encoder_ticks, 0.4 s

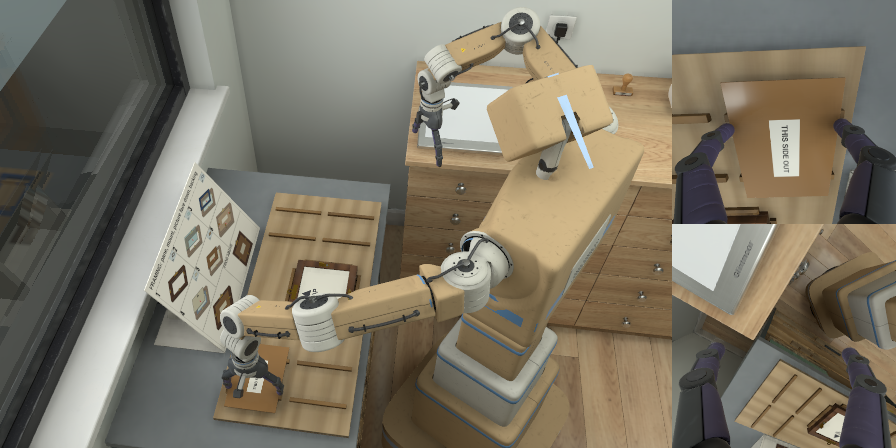R joints 116 22 -123 93 -66 22 7, 430 -233 205, 0 0 -100, -87 49 0, 126, tips 0 -74 146, 0 74 147. L joints 84 56 -119 53 -59 17 -57, 383 575 35, 0 0 -100, 86 50 0, 112, tips 0 64 146, 0 -64 146. Torso joints 549. Base. Camera -255 993 1531, 41 -49 -77, -78 -62 -3
3372,2303,647,3101,1294,2303,2129,126,0,-74,146,0,74,147,3005,2680,694,2647,1375,2242,1398,112,0,64,146,0,-64,146,549,0,0,2048

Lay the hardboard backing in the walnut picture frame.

3372,2302,647,3099,1294,2305,2128,126,0,-75,146,0,74,146,3000,2676,693,2638,1378,2247,1397,93,0,58,146,0,-57,147,549,0,0,2048
